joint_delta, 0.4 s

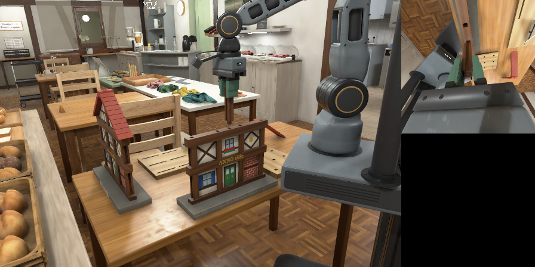R joints -27 -5 119 0 66 -34, 356 150 351, 0 0 -100, 87 -49 0, 20. Torso joints 515. Base. Camera 25 930 521, 46 -82 -33, -88 -47 -4

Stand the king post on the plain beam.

R500507509500484500480 B500500500
